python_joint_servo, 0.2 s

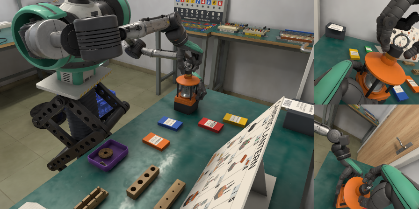R joints 110 27 -98 111 77 -54 40, 440 82 183, 0 -1 -100, 62 79 -1, 33, tips 15 23 124, 24 71 125, 7 70 125, -10 40 66, -22 39 59. L joints 7 42 -14 114 84 -47 19, 444 98 60, -17 -82 -55, -98 20 -1, 70, tips 15 -5 125, 23 -90 126, 6 -91 125, -10 -43 56, -22 -42 51. Torso joints 235. Base. Camera 616 -802 561, -28 81 -52, 95 32 -1
right.servo_j([1.928, 0.469, -1.713, 1.937, 1.343, -0.939, 0.690])
right.gripper.move(0.033)
right.move_thumb(0.015, 0.023, 0.124)
right.move_index(0.024, 0.071, 0.125)
right.move_middle(0.007, 0.070, 0.125)
right.move_ring(-0.010, 0.040, 0.066)
right.move_little(-0.022, 0.039, 0.059)
left.servo_j([0.115, 0.738, -0.239, 1.987, 1.467, -0.820, 0.337])
left.gripper.move(0.070)
left.move_thumb(0.015, -0.005, 0.125)
left.move_index(0.023, -0.090, 0.126)
left.move_middle(0.006, -0.091, 0.125)
left.move_ring(-0.010, -0.043, 0.056)
left.move_little(-0.022, -0.042, 0.051)
torso.move(0.235)
base.move(0.000, 0.000, 0.000)

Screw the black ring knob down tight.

right.servo_j([1.831, 0.489, -1.634, 1.818, 1.652, -0.897, 0.042])
right.gripper.move(0.032)
right.move_index(0.024, 0.070, 0.125)
left.servo_j([0.115, 0.737, -0.240, 1.987, 1.466, -0.820, 0.337])
left.gripper.move(0.056)
left.move_thumb(0.016, -0.030, 0.123)
left.move_index(0.023, -0.078, 0.126)
left.move_middle(0.006, -0.078, 0.123)
left.move_little(-0.021, -0.041, 0.052)
